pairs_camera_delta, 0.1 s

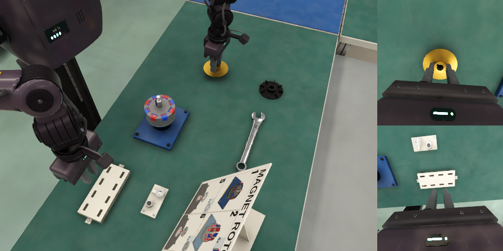R -237 118 726, 1 57 82, -38 76 -52, 15. L 98 -217 1090, 1 58 82, -48 72 -50, 29. Base. Camera 812, -1 -57 -82

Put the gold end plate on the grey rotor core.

R: position x=+0 y=+0 z=+0 | L: position x=-14 y=-10 z=-45 rotation rx=+0.4 ry=+9.3 rz=+13.1 grip=-3 | base forward=+0 left=+0 turn_left=+0.0
